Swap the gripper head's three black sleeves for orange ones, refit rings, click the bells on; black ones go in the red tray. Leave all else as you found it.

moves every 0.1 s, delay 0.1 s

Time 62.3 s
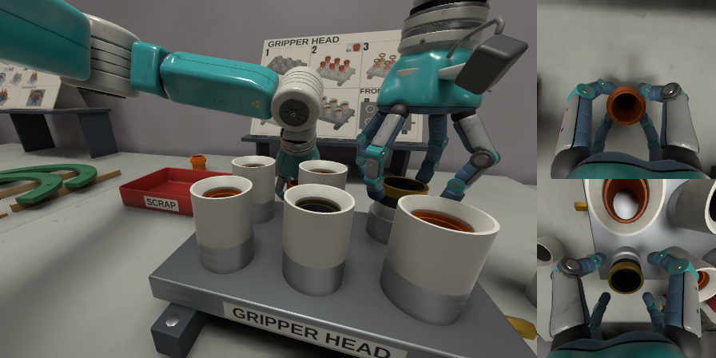C520 R540523305500600500451500587075t500456623i544500623m500545623r456500623e589471252 L517547356510586549581464546041t500527622i528500622m500472622r473500622e441487337 E534521

Rt500512500i488500500m500488500r512500500 Lt500501500i501500500m500499500r499500500
Rt500513500i488500500m500488500r512500500 Lt500502500i502500500m500498500r498500500
Rt500513500i488500500m500487500r513500500 L499500499t500503500i503500500m500497500r497500500
Rt500509500i488500500m500488500r512500500 Lt500508500i508500500m500492500r491500500
R499499499t500505498i493500498m500491497r508500497 Lt500511500i512500500m500488501r487500501
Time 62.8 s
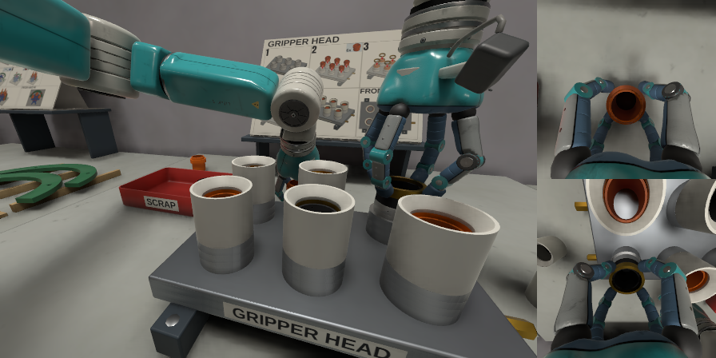C520 R540523305500600500451500587045t500472624i529500624m500530624r470500624e589471252 L517548356510586549582465546048t500531623i532500623m500469622r470500622e441487337 E534521

Rt500511494i484500493m500481492r517500492 L500498500500499500500i509500500m500490501
Rt500517491i477500488m500474487r525500487 Lr494500500
Rt500514493i481500491m500478490r521500490 L500498499500500500500
R499497499t500515494i480500491m500476489r523500490 L500497499r499500500
R500495499t500515494i479500491m500475489r524500489 L499496499
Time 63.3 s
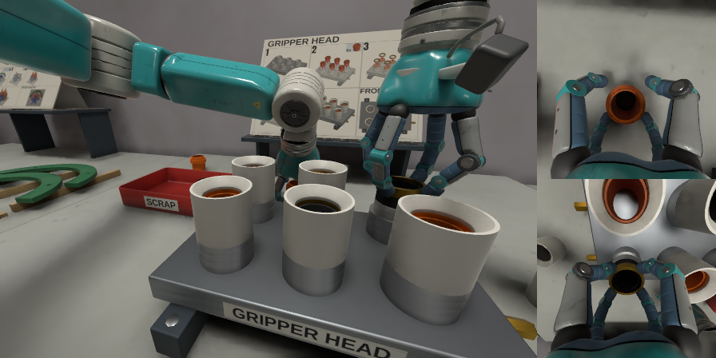C520 R540523305500600500451500587043t500473623i527500623m500529623r471500623e589471252 L517548356510587549581465546069t500541623i541500623m500459623r459500623e441487337 E534521

R500491499 L499493499
R499487499 L500489499
R505484496 L500483500e501489501
R517483489 L499478500e499484502
R529483483 L499475499e499487501
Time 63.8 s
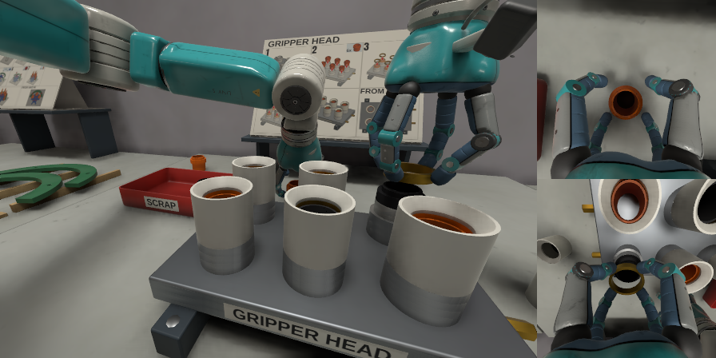C520 R542518304500600500451500587043t500473623i527500623m500529623r471500623e590468251 L518542356510587549581465546069t500541623i541500623m500459623r458500623e441484337 E534521

R537486479 L500473498e497487501
R541488476 L506473494498501500500
R542490475 L515475486494501502500
R542490476m499475488 L525477478491501502500
R542491476 L531480472489502502500
